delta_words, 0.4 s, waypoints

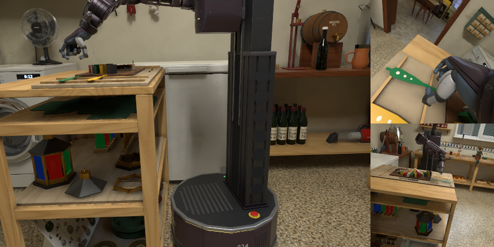R -403 31 1000, -1 99 -16, -99 1 12, 25, tips 13 14 90, 13 65 91, 6 37 62, -8 34 55, -18 34 49. Base. Camera 944, -1 27 96, 100 2 0

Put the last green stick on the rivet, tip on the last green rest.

R left 12 down 42 near 45 tipnear 1 ccw 8 tipleft 1 close 1t500500500i500500500m500500499r500500500l500500500 B500500500
